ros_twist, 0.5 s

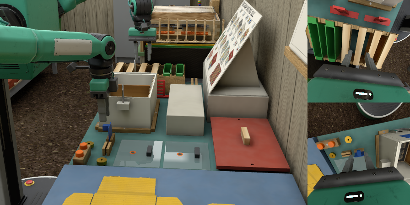R 415 -319 876, 2 0 -100, 1 100 0, 35. L 476 210 915, 0 0 -100, -100 0 0, 42. Base. Camera 649 -1402 1344, -7 93 -36, 100 8 0

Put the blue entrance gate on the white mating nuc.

right_twist: {linear: {x: 0.000, y: 0.003, z: -0.003}, angular: {x: 0.00, y: 0.00, z: 0.00}}
right_gripper: {position: 0.035}
left_twist: {linear: {x: 0.000, y: 0.000, z: 0.000}, angular: {x: 0.00, y: 0.00, z: 0.00}}
left_gripper: {position: 0.042}
cmd_vel: {linear: {x: 0.000, y: 0.000}, angular: {z: 0.000}}
